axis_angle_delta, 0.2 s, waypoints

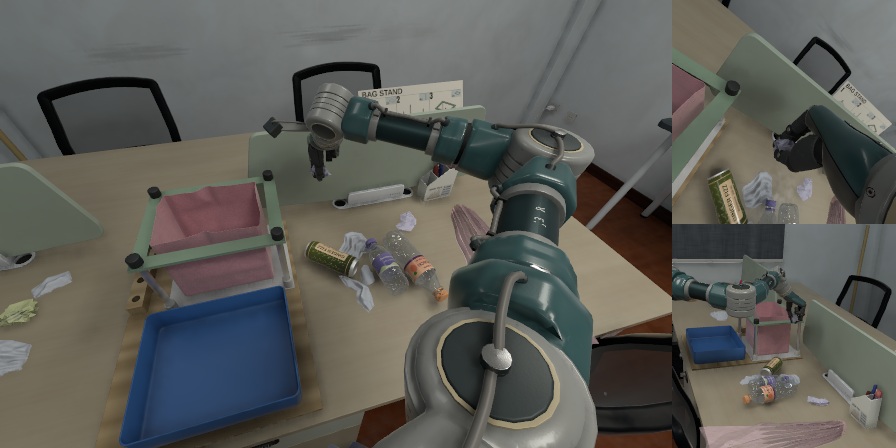R 508 -482 998, 1 0 -100, 77 -64 1, 0, tips 15 37 125, 23 49 125, 6 48 126, -10 41 60, -22 40 54. Base. Head -50 45. Camera 104 -68 1403, 45 -54 -71, -76 -64 0

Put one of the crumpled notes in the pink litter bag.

position: 2.5 4.5 1.2; thumb: 0.1 0.7 -0.2; index: -0.1 -0.2 -0.1; middle: 0.0 -0.4 -0.2; ring: 0.0 0.0 0.0; little: 0.1 0.0 0.1
base: 0.0 0.0 0.0
head: 0.1 0.0
